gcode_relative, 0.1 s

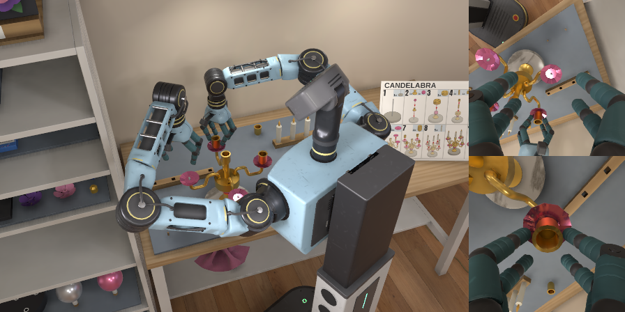R 503 -8 217, -2 2 -100, 95 31 -2, 35, tips 19 -26 131, 19 26 131, -19 26 131, -19 -25 131. L 383 221 359, 6 -9 -99, 81 58 0, 65, tips 18 40 131, 19 -41 131, -19 -40 131, -19 40 131. Base. Camera -499 751 1285, 57 -47 -68, -65 -76 -3

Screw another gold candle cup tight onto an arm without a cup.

T1 G91 G1 X2.8 Y2.5 Z-0.2 A0.2 B-0.3 C11.7 S34.7
T2 G91 G1 X0.0 Y0.0 Z0.0 A0.0 B0.0 C0.0 S65.5
